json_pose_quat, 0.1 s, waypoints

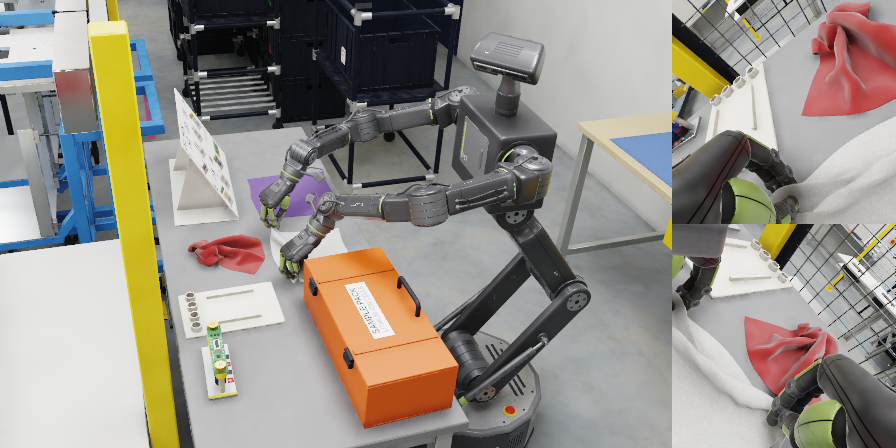R 646 -99 53, 1 1 -100, 91 42 1, 0, tips 16 56 119, 24 47 122, 6 58 127, -10 43 56, -22 42 51. L 632 96 18, -1 1 -100, -98 -20 1, 0, tips 17 -43 122, 23 -58 125, 7 -56 124, -10 -43 56, -22 -42 51. Base. Camera 965 1687 1257, -22 -80 -55, -97 25 3
{"right": {"position": [0.646, -0.099, 0.053], "rotation": [0.003, 0.539, 0.843, 0.006], "gripper": 0.000, "thumb": [0.016, 0.056, 0.119], "index": [0.024, 0.047, 0.122], "middle": [0.006, 0.058, 0.127], "ring": [-0.010, 0.043, 0.056], "little": [-0.022, 0.042, 0.051]}, "left": {"position": [0.632, 0.096, 0.018], "rotation": [0.002, 0.775, -0.632, -0.007], "gripper": 0.000, "thumb": [0.017, -0.043, 0.122], "index": [0.023, -0.058, 0.125], "middle": [0.007, -0.056, 0.124], "ring": [-0.010, -0.043, 0.056], "little": [-0.022, -0.042, 0.051]}, "base": [0.000, 0.000, 0.000]}

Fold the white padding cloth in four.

{"right": {"position": [0.631, -0.099, 0.071], "rotation": [0.000, 0.535, 0.845, 0.001], "thumb": [0.021, 0.078, 0.102], "index": [0.019, 0.037, 0.116], "middle": [0.004, 0.035, 0.113], "ring": [-0.010, 0.042, 0.056], "little": [-0.021, 0.042, 0.051]}, "left": {"position": [0.629, 0.102, 0.040], "rotation": [0.006, 0.778, -0.629, -0.003], "thumb": [0.017, -0.054, 0.117], "index": [0.022, -0.051, 0.122], "middle": [0.006, -0.050, 0.121], "ring": [-0.011, -0.043, 0.055], "little": [-0.021, -0.041, 0.052]}}
